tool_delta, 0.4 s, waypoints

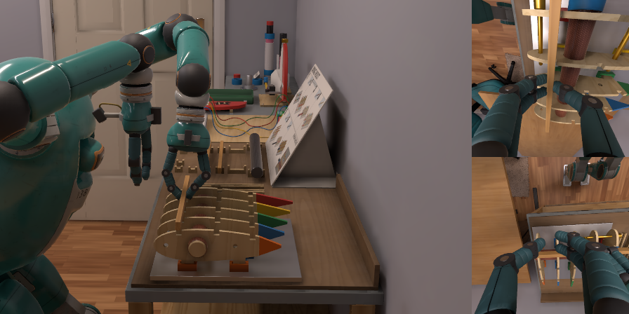R -183 427 1279, 0 100 0, 1 0 100, 15, tips 0 -17 146, 12 15 147, -12 15 146. L -103 500 1385, -8 98 -21, 100 8 0, 4, tips 0 10 145, 12 -10 147, -12 -11 146. Base. Camera 628, 0 29 96, 100 -1 0

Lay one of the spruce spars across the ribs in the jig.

R500501500499500500499t500500500i500500500m500499500 L500503510500500500496t500478488i500518491m500518491 B500499500
